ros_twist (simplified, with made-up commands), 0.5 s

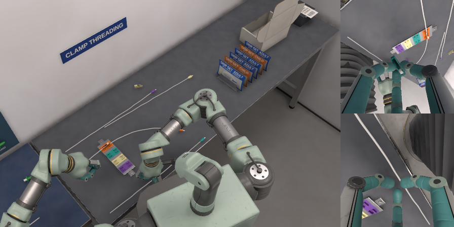R 338 27 24, 3 1 -100, -71 70 -1, 13, tips 0 -14 132, 13 8 133, -13 7 133. L 404 234 168, 16 -50 -85, 96 29 0, 9, tips 0 15 147, 9 -7 146, -9 -7 146. Base. Camera -276 265 1368, 53 -27 -81, -44 -90 2

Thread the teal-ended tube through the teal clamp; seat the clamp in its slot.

right_twist: {linear: {x: 0.002, y: 0.001, z: -0.038}, angular: {x: -0.01, y: 0.03, z: -0.01}}
right_gripper: {position: 0.013}
right_thumb: {thumb_x: 0.000, thumb_y: 0.000, thumb_z: 0.000}
right_index: {index_x: 0.000, index_y: 0.000, index_z: 0.000}
right_middle: {middle_x: 0.000, middle_y: 0.000, middle_z: 0.000}
left_twist: {linear: {x: 0.000, y: 0.000, z: 0.000}, angular: {x: 0.00, y: 0.00, z: 0.00}}
left_gripper: {position: 0.000}
left_thumb: {thumb_x: 0.000, thumb_y: 0.000, thumb_z: 0.000}
left_index: {index_x: 0.000, index_y: 0.000, index_z: 0.000}
left_middle: {middle_x: 0.000, middle_y: 0.000, middle_z: 0.000}
cmd_vel: {linear: {x: 0.000, y: 0.000}, angular: {z: 0.000}}
